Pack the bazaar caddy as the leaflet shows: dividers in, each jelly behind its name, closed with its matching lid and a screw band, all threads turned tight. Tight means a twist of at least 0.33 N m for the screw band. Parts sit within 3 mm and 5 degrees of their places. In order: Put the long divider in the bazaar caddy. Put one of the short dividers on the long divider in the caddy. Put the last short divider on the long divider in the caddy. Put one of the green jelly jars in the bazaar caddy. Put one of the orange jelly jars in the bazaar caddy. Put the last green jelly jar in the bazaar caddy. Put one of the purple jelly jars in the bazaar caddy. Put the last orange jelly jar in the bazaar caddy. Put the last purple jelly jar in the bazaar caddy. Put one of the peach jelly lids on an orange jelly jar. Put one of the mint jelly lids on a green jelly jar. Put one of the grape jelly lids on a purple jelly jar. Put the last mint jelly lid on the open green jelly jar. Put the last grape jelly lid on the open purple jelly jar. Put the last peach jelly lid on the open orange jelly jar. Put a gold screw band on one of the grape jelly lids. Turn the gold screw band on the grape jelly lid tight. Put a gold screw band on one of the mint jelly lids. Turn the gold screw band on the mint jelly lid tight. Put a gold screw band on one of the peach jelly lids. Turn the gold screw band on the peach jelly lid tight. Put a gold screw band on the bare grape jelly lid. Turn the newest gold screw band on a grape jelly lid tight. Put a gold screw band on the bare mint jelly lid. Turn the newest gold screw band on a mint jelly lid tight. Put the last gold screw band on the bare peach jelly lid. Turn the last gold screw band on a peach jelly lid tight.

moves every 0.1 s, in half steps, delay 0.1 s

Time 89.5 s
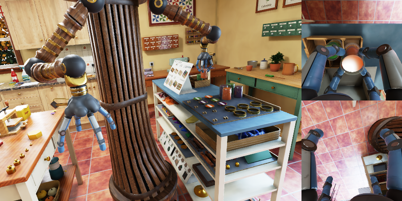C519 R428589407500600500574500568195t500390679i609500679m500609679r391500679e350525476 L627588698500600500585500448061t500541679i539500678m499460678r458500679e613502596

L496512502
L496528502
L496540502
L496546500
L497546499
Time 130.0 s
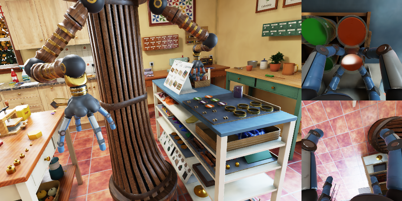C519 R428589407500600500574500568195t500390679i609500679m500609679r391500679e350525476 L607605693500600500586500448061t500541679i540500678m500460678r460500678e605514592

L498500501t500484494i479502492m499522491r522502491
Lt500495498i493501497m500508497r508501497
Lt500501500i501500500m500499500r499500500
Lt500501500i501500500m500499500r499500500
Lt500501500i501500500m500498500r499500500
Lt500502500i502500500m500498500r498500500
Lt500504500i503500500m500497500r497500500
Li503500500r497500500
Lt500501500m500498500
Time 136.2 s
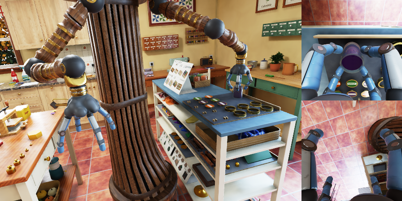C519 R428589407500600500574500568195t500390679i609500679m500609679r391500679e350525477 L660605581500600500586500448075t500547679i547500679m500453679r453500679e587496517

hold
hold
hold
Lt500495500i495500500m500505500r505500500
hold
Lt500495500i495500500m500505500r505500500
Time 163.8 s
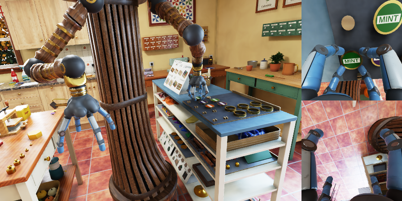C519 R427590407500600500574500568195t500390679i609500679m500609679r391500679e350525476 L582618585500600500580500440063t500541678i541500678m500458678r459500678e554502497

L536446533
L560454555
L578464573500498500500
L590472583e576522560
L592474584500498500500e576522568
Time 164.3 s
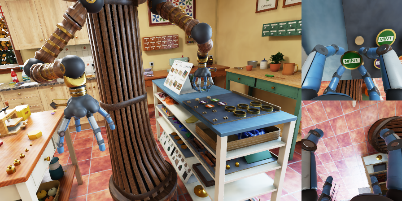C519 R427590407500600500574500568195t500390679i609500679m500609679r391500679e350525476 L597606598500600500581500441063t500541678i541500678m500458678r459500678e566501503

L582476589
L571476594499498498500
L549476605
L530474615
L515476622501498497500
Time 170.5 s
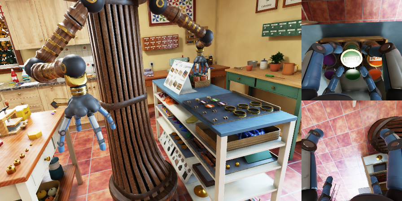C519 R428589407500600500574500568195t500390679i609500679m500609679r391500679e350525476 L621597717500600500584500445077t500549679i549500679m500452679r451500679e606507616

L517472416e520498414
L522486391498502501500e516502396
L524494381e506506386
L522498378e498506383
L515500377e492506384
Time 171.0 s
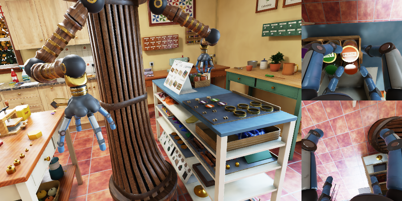C519 R428589407500600500574500568195t500390679i609500679m500609679r391500679e350525476 L627591693501600501583500444077t500549679i549500679m500452679r451500679e610507591

L506504377498502501500e483506384
L491506377e474506384
L478508377e466504385
L471510378e460504386
L469510377e453500387
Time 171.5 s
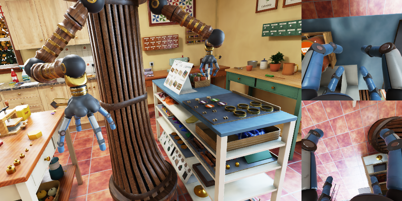C519 R428589407500600500574500568195t500390679i609500679m500609679r391500679e350525476 L627592659501600501583500444077t500549679i549500679m500452679r451500679e604509558

L465510379497502504500e448494390
L465510379e443486392
L465512379e437482395
L462512381498502501500e432478398
L454510384
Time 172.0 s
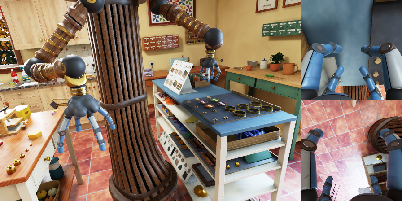C519 R427589407500600500574500568195t500390679i609500679m500609679r391500679e350525476 L618594625501600501582500443077t500549679i549500679m500452679r451500679e588507527

L449510387
L444510390
L441510393
L439510394498502501500
L437512395
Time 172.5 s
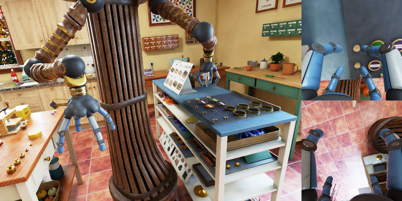C519 R427590407500600500574500568195t500390679i609500679m500609679r391500679e350525476 L604597593501600501582500442077t500549679i549500679m500452679r451500679e565499501

L441514398499502503500
L447516406
L458524427
L471530450
L486528476
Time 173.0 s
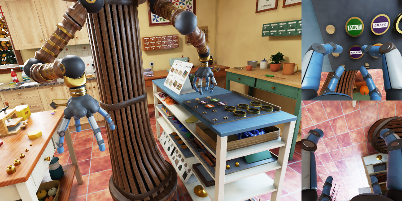C519 R427590406500600500574500568195t500390679i609500679m500609679r391500679e350525476 L588602566501600501581500441077t500549679i549500679m500452679r451500679e541487486

L496522495
hold
L501502502
hold
hold
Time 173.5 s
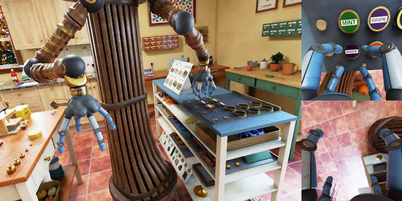C519 R428589407500600500574500568195t500390679i609500679m500609679r391500679e350525476 L586606563500600500581500441077t500549679i549500679m500452679r451500679e538487485

hold
L500500504
L501502506
L502502508
hold
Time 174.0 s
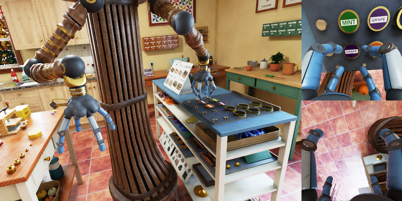C519 R427590407500600500574500568195t500390679i609500679m500609679r391500679e350525476 L586607563500600500581500441077t500549679i549500679m500452679r451500679e539487485

hold
L501514502
L503532501500502500500
L503548501
L501558502
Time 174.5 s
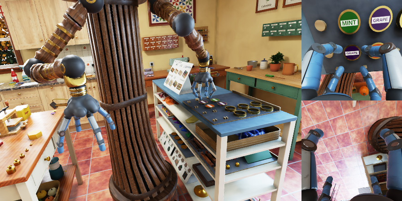C519 R427590407500600500574500568195t500390679i609500679m500609679r391500679e350525476 L587610563500600500580500441077t500549679i549500679m500452679r451500679e539490486

L499548503
L499526503
L499510503
hold
hold
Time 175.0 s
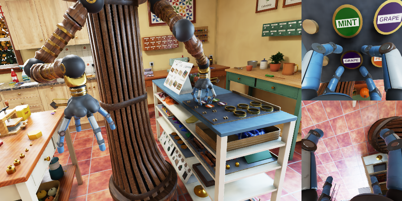C519 R427589407500600500574500568195t500390679i609500679m500609679r391500679e350525476 L587620563500600501580500441077t500549679i549500679m500452679r451500679e539495489

hold
hold
hold
L501500502
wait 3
Lt500495500i496500500m500504500r505500500
hold
Lt500495500i496500500m500504500r505500500
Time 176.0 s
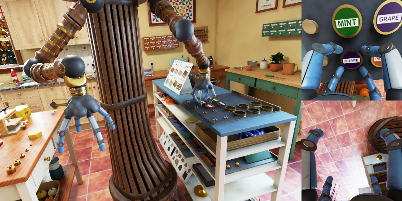C519 R427590407500600500574500568195t500390679i609500679m500609679r391500679e350525476 L587620563500600501580500440073t500546679i547500679m500453679r453500679e539495489

Lt500496500i496500500m500504500r505500500
Li496500500m500504500
Lt500498499m500503499r503500499
Lt500498499i498500499m500503499r503500499
Li498500499
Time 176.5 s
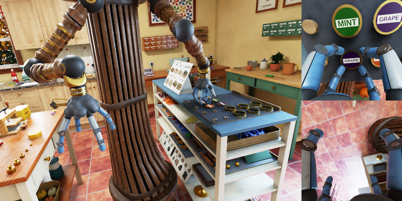C519 R427590407500600500574500568195t500390679i609500679m500609679r391500679e350525476 L587620563500600501580500440063t500541678i542500679m500458678r459500679e539495489

Lt500498500
hold
hold
hold
L502486504
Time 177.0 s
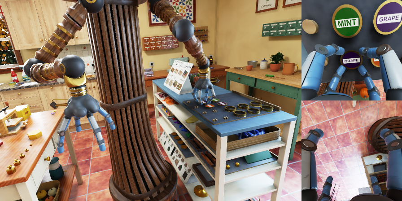C519 R427590407500600500574500568195t500390679i609500679m500609679r391500679e350525476 L587620563500600501580500440063t500541679i542500678m500458678r459500678e539495489

L504470507
L511456522
L521448543
L536454569e549516523
L549466592498498501500e569534540
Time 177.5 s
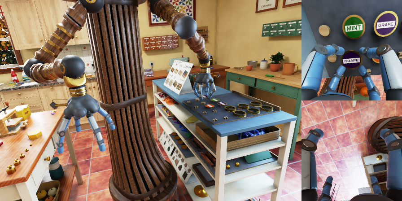C519 R427590406500600500574500568195t500390679i609500679m500609679r391500679e350525476 L590610569500600501580500440063t500541679i542500678m500458678r459500678e543492489

L557476603
L560482609
L558482610
L557480608
L556480609501498497500
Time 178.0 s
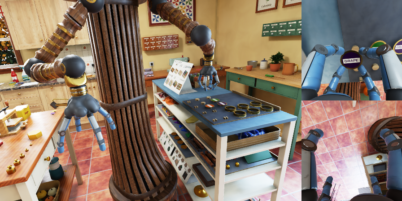C519 R428589407500600500574500568195t500390679i609500679m500609679r391500679e350525476 L606603597499600500581500441063t500541679i542500678m500458678r459500678e565503504

L552480610
L545482614500498500500
L539482617
L535482621
L532480620501498497500
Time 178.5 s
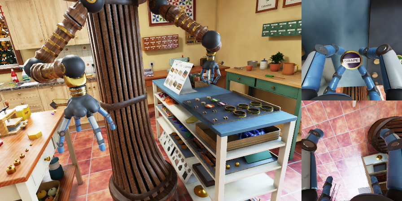C519 R427589407500600500574500568195t500390679i609500679m500609679r391500679e350525476 L619598628499600500582501442063t500541679i542500678m500458678r459500678e587511529

L530480619
L529480617
L527480618e549492605
L527480618e546486607
L516480619501498497500e536488605
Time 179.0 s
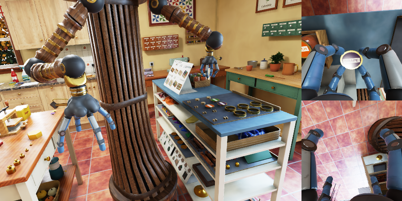C519 R428589407500600500574500568195t500390679i609500679m500609679r391500679e350525476 L628593661499600499582500443063t500541679i542500678m500458678r459500678e602512559

L504480618e527488605
L491480618e520486604
L480478619e513486603
L474478620503498496500e506486604
L471478619e502482604
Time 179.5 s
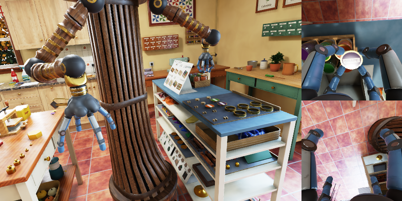C519 R428589407500600500574500568195t500390679i609500679m500609679r391500679e350525476 L626588694499600499583500444063t500541679i542500678m500458678r459500678e610508590

L471478617e497478606
L472480616502498499500e490476607
L473482613e483474606
L473488604e477476598
L480500581
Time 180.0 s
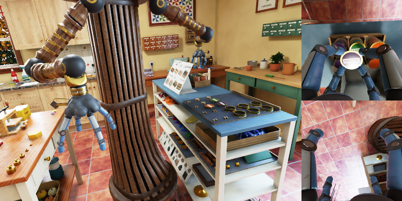C519 R428589407500600500574500568195t500390679i609500679m500609679r391500679e350525476 L619583726499600499583500445063t500541679i542500678m500458678r459500678e608502622

L486514554
L494516528
L499514507
L501508497
L501502497
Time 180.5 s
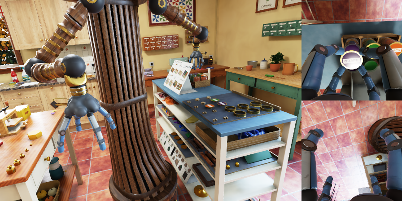C519 R428589407500600500574500568195t500390679i609500679m500609679r391500679e350525476 L616587737499600499583500445062t500541679i542500678m500458678r459500678e602500636

hold
hold
hold
hold
L496498497
L494496496
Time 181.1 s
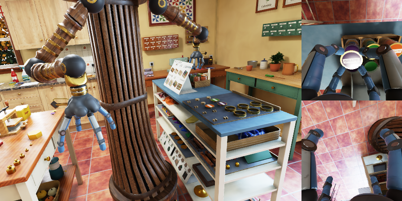C519 R428589407500600500574500568195t500390679i609500679m500609679r391500679e350525476 L617587737500600500583500445062t500541679i542500678m500458678r459500678e602501635

hold
hold
hold
L497506499
L497516499
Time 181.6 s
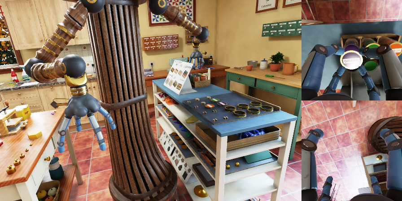C519 R428589407500600500574500568195t500390679i609500679m500609679r391500679e350525476 L616587737500600500583500445062t500541679i542500678m500458678r459500678e602501635

L497528499
L500536500500502500500
L500538500
L497532499
L497522499
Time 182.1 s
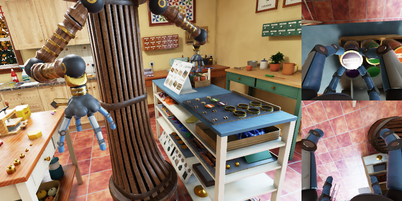C519 R428589407500600500574500568195t500390679i609500679m500609679r391500679e350525476 L617596736499600500583500444062t500541679i542500678m500458678r459500678e600504637

L497514499
L496508500
L497504499
hold
hold
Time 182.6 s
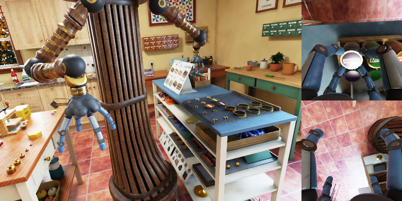C519 R428589407500600500574500568195t500390679i609500679m500609679r391500679e350525476 L617599736499600500583500444062t500540679i542500678m500458678r459500678e598505637

Li499499500r501500500
Lt500499500i499500500m500501500
Lt500501500i501500500m500499500r499500500
Lt500502500i501500500m500498500
Lt500503500i502500500m500498500r498500500
Lt500503500i503500500m500497500r497500500
Lt500506500i506500500m500495500r494500500
Li504500500r494500500
hold
Li501500500
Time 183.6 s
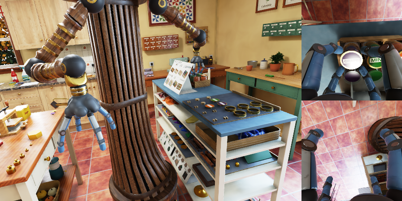C519 R428589407500600500574500568195t500390679i609500679m500609679r391500679e350525476 L617600736500600500583500444075t500547679i547500678m500453678r454500679e598506637

hold
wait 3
L497484499
L496470493e515488486
L500462473
L504462449
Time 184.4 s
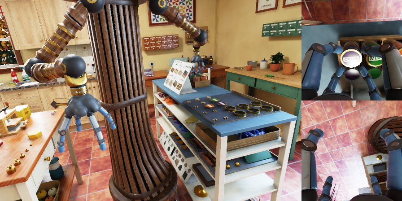C519 R428589407500600500574500568195t500390679i609500679m500609679r391500679e350525476 L617597736500600500583500444077t500548679i548500678m500452678r452500679e600504636

L505472420500500500500
L508484398
L510494384e523518384
L510498379e518516382
L510500379498498501500e509516382
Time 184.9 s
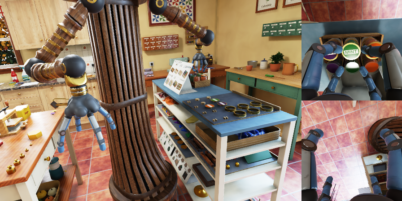C519 R428589407500600500574500568195t500390679i609500679m500609679r391500679e350525476 L619590713501600501583500444077t500548679i548500678m500452678r452500679e607508610

L508500380e501514384
L510500379497498504500e495510386
L510502379e489508387
L510504379e483504388
L510506379e478500391
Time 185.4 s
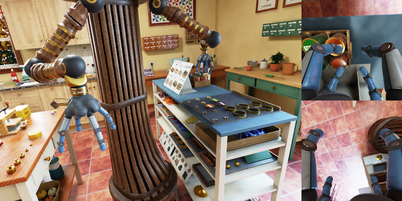C519 R428589407500600500574500568195t500390679i609500679m500609679r391500679e350525476 L623590680500600501584500445077t500548679i548500678m500452678r452500679e607512577

L510510379498498501500e472496393
L510510379
L511510381
L509512382
L504512382
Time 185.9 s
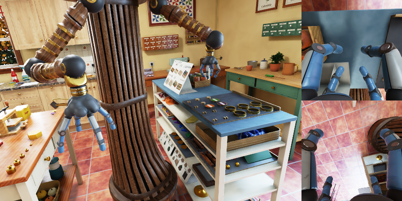C519 R428589407500600500574500568195t500390679i609500679m500609679r391500679e350525476 L626593646501600501584500446077t500548679i548500678m500452678r452500679e598511546

L496510382496498502500
L483510384e448476407
L475512385e442472408
L469512386
L469510386
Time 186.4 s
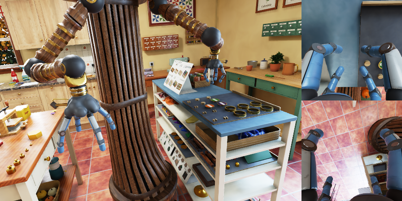C519 R428589407500600500574500568195t500390679i609500679m500609679r391500679e350525476 L623596613500600500585500447077t500548679i548500678m500452678r452500679e583506520

L467510387498498501500
L468512389
L470514394
L472518402
L479524426
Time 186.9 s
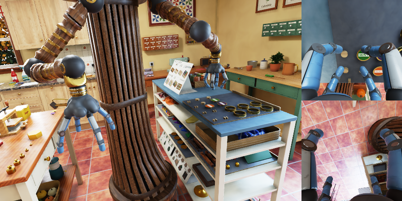C519 R427590407500600500574500568195t500390679i609500679m500609679r391500679e350525476 L614599581501600500585500448077t500548679i548500678m500452678r452500679e561497498

L485530452
L493528477
L499520494500500500500
L499510503
hold
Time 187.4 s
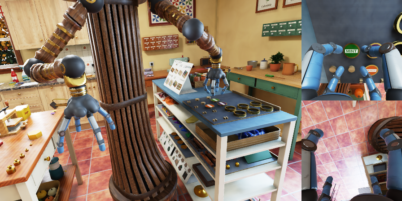C519 R427589407500600500574500568195t500390679i609500679m500609679r391500679e350525476 L611606569500600500585500448077t500548679i548500678m500452678r452500679e552495493

hold
L501500502
L501502502
L502516504
L503532505
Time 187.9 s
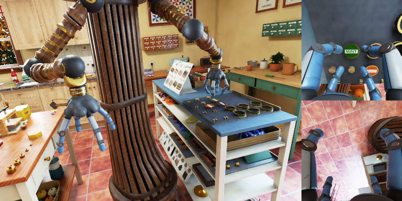C519 R427590407500600500574500568195t500390679i609500679m500609679r391500679e350525476 L611606568500600500585500448077t500548679i548500678m500452678r452500679e552496493

L503548505500498500500
L503558505
L500548504
L499528503
L499512503
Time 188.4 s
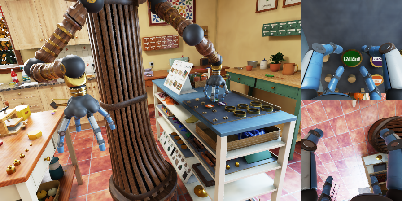C519 R427589407500600500574500568195t500390679i609500679m500609679r391500679e350525476 L611619569500600500586500449077t500548679i548500678m500452678r452500679e553502497

hold
hold
hold
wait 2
L503502505
hold
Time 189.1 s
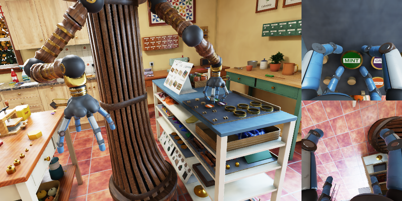C519 R427590407500600500574500568195t500390679i609500679m500609679r391500679e350525476 L611620569500600500586500449077t500548679i548500678m500452678r452500679e553503497

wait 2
Lt500496500i497500500m500503500r504500500
Lt500495500i496500500m500504500
Lr504500500
Lt500496500i496500500m500504500r504500500
Li496500500m500504500r504500500
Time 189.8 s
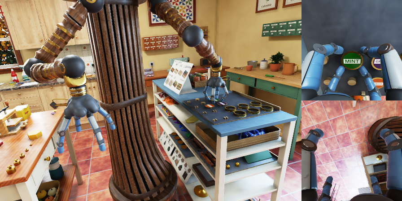C519 R427590407500600500574500568195t500390679i609500679m500609679r391500679e350525476 L611621569500600500586500449068t500543679i545500678m500455678r455500679e553503498

Lt500499500i500500501m500500501r501500500
Lt500498500i498500500m500502500r502500500
Lr503500499
Li497500499m500503499
Lt500498499m500503499
hold
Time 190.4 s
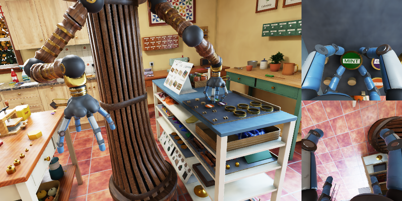C519 R427590407500600500574500568195t500390679i609500679m500609679r391500679e350525476 L611621569500600500586500449064t500541679i542500679m500457679r459500678e553503498

hold
L502484504
L502468508
L506452526
L511444550
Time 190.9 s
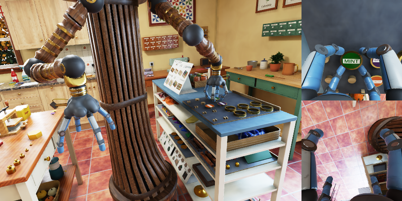C519 R427590407500600500574500568195t500390679i609500679m500609679r391500679e350525476 L612617570500600500586500449063t500540678i542500678m500458679r459500678e553501497

L521452579
L529464604
L532472620498498501500
L534476624
L532476625
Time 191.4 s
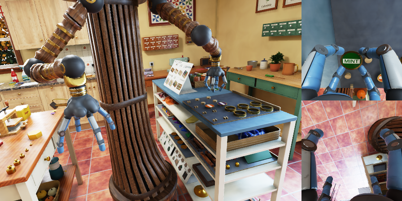C519 R427589407500600500574500568195t500390679i609500679m500609679r391500679e350525476 L618605592500600500586500449063t500540678i542500678m500458679r459500678e568504507

L531476623
L526476621502498499500
L518476623
L504476621
L487476622499498498500e552510588
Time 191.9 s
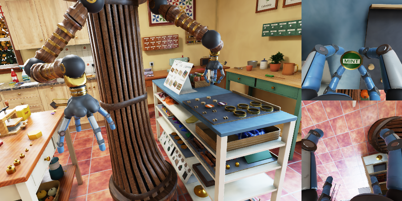C519 R427589407500600500574500568195t500390679i609500679m500609679r391500679e350525477 L626598626499600500586501450063t500540678i542500678m500458679r459500678e589511531

L473476622e547508591
L466476621
L463474620502498499500
L462474621
L462476619
